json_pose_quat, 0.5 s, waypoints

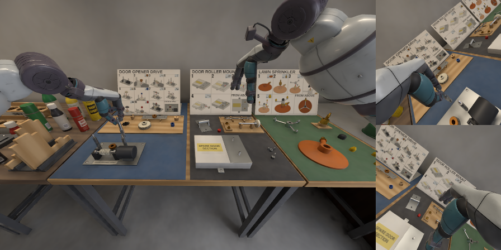R 730 -258 259, 0 0 -100, 100 0 0, 119, tips 21 -14 152, 30 130 154, 6 130 155. L 746 260 147, 8 -4 -100, -89 44 -9, 0, tips 21 -44 152, 25 -69 155, 9 -56 79. Base. Head -5 34. Camera 264 -7 431, 82 -7 -57, -8 -100 0
{"right": {"position": [0.730, -0.258, 0.259], "rotation": [0.000, -0.707, -0.707, 0.000], "gripper": 0.119, "thumb": [0.021, -0.014, 0.152], "index": [0.030, 0.130, 0.154], "middle": [0.006, 0.130, 0.155]}, "left": {"position": [0.746, 0.260, 0.147], "rotation": [0.024, -0.526, 0.849, -0.038], "gripper": 0.000, "thumb": [0.021, -0.044, 0.152], "index": [0.025, -0.069, 0.155], "middle": [0.009, -0.056, 0.079]}, "base": [0.000, 0.000, 0.000], "head": [-0.079, 0.601]}

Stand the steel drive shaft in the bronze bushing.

{"left": {"position": [0.709, 0.307, 0.140], "rotation": [0.020, -0.526, 0.850, -0.035], "thumb": [0.023, -0.060, 0.147], "index": [0.027, -0.055, 0.150], "middle": [0.009, -0.055, 0.079]}, "head": [-0.082, 0.600]}
